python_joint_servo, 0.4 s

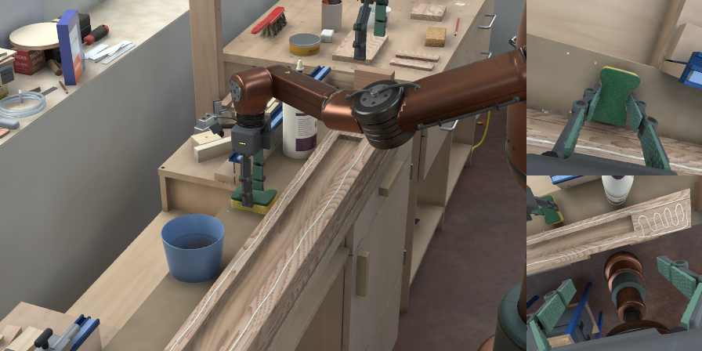R joints 98 41 -80 86 -76 89 -115, 509 -13 1258, 0 0 -100, 0 -100 0, 138. L joints 61 27 -57 55 65 -83 35, 710 202 957, 0 -1 -100, -1 -100 1, 48. Torso joints 587. Camera 1 1770 2021, 34 -79 -51, -92 -39 -2
right.servo_j([1.718, 0.715, -1.388, 1.506, -1.323, 1.546, -2.008])
right.gripper.move(0.138)
left.servo_j([1.072, 0.464, -0.995, 0.964, 1.140, -1.452, 0.614])
left.gripper.move(0.048)
torso.move(0.587)

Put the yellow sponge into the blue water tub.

right.servo_j([1.718, 0.714, -1.388, 1.503, -1.323, 1.546, -2.010])
left.servo_j([1.064, 0.503, -1.009, 0.970, 1.163, -1.436, 0.591])
left.gripper.move(0.047)
